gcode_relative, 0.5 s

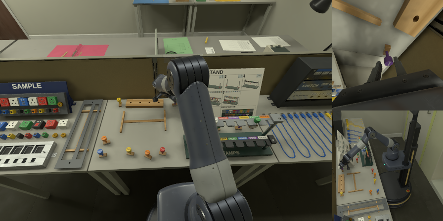R 656 58 58, 32 -39 -86, 77 64 0, 36. Head -3 50. Camera 19 150 717, 64 -3 -77, -5 -100 0

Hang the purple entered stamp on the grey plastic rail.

G91 G1 X-2.0 Y1.8 Z10.8 A0.0 B0.0 C0.0 S0.2
